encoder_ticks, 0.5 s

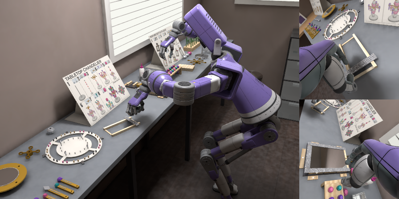R joints 148 74 -83 116 107 -74 1, 471 -231 203, 0 0 -100, 71 70 0, 35, tips 15 22 125, 23 71 125, 6 72 126, -10 40 66. L joints 141 66 -104 117 61 -95 104, 523 334 56, -3 -3 -100, -59 -81 4, 16, tips 17 -25 107, 17 -69 108, 6 -44 74, -10 -40 66. Torso joints 254. Base. Camera 75 1629 827, 25 -86 -45, -97 -26 -3
3730,2889,1099,3364,3270,1201,2056,35,15,22,125,23,71,125,6,72,126,-10,40,66,3648,2797,863,3375,2738,968,3227,16,17,-25,107,17,-69,108,6,-44,74,-10,-40,66,254,0,0,2048

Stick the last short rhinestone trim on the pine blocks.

3728,2889,1098,3363,3269,1203,2055,35,15,21,125,23,70,125,6,72,126,-10,40,66,3642,2772,834,3336,2727,997,3240,16,16,-25,107,17,-69,108,6,-44,74,-10,-40,66,255,0,0,2048
